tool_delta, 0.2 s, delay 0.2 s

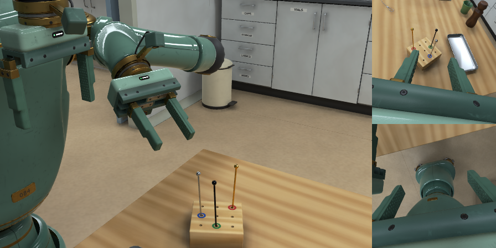R -192 221 559, 0 100 0, -55 0 -83, 110. L -28 288 589, 49 53 -69, -81 0 -58, 52. Camera 430, -1 41 91, 100 2 0

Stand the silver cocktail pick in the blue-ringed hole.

R500500500 L514499466501499500518
